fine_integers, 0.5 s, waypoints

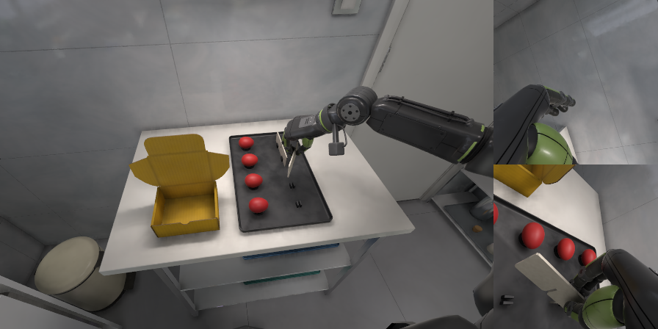R 532 -267 933, 21 -14 -97, 55 83 0, 0, tips 15 40 124, 23 54 125, 6 54 125, -10 41 57, -21 41 52. L 272 465 1202, 72 -68 11, -68 -67 31, 96, tips 15 12 123, 21 -106 124, 4 -106 125, -13 -107 122, -28 -104 102. Base. Head -13 46. Camera 99 -18 1374, 68 -16 -72, -23 -97 0
53188,-26714,93346,8390,27711,-1054,0,1497,4038,12421,2333,5415,12517,622,5435,12482,-970,4135,5654,-2146,4058,5173,27228,46466,120158,16579,-3680,16359,9600,1502,1196,12309,2112,-10563,12425,395,-10616,12531,-1256,-10692,12153,-2814,-10437,10222,0,0,0,-2307,8033

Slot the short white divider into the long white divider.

56892,-27704,93435,13331,25815,-1678,0,1592,4899,12128,2251,5024,12396,554,4983,12292,-1049,4203,5591,-2131,4117,5111,27222,46481,120188,16557,-3688,16373,9600,1500,1195,12310,2112,-10563,12425,394,-10616,12531,-1257,-10692,12153,-2815,-10437,10222,-1,4,2,-2303,8034
